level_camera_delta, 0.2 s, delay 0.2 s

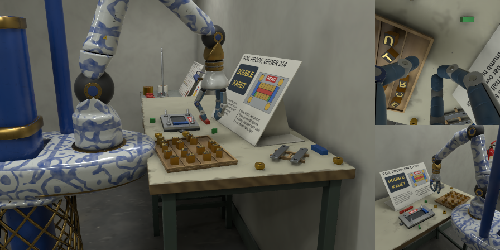R 89 268 1102, 4 100 3, 99 -4 15, 20, tips 0 -38 147, 7 4 146, -8 4 147. Base. Camera 359, 0 26 96, 100 2 0

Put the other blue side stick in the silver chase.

R540499443503579500499t500499500i499500500m501500500 B500500500
